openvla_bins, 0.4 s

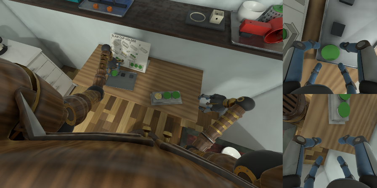R 507 74 871, -23 7 97, 68 -71 21, 84, tips 0 -52 179, 52 0 179, 0 52 178, -52 0 179. L -286 -243 1135, 0 43 90, 75 60 -28, 96, tips 0 57 178, 57 0 178, 0 -58 179, -58 0 179. Camera 1821, 0 -43 -90

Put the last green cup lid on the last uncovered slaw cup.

128 128 128 128 128 128 111 128 128 128 128 128 128 128 128 128 128 128 128 127 135 144 128 128 128 99 128 123 127 122 128 127 128 135 126 135 128 126
